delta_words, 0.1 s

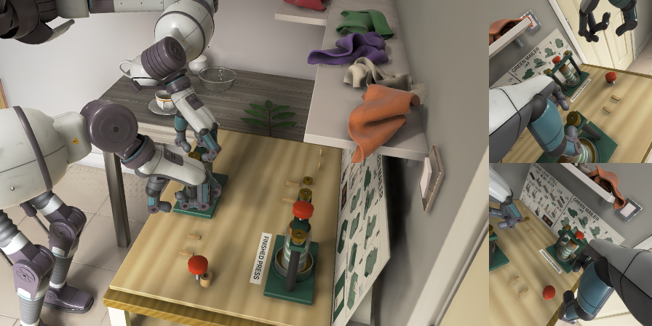R -89 611 673, 2 100 1, 99 -2 13, 29, tips 24 24 134, 25 92 135, 8 54 93. L -83 649 925, 2 100 0, -81 2 59, 23, tips 24 -27 133, 25 -88 135, 9 -54 91. Base. Camera 841, 3 58 81, 100 -6 0

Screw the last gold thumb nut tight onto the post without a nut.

R right 0t500500500i500500500m500500500 L right 9 up 11 away 1 tipaway 0 close 2t500499500i500500500m500499502 B500500500
